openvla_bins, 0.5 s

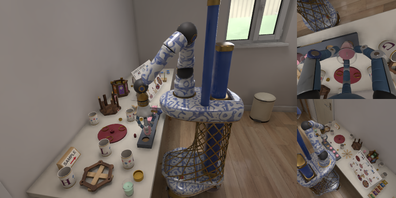R -11 159 915, 10 88 46, -82 34 -46, 41, tips 0 -30 146, 27 16 146, -21 13 146. Base. Camera 1491, -8 -89 -46

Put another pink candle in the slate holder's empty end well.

116 146 137 128 128 128 46 128 128 128 128 128 128 128 128 128 128 128 128
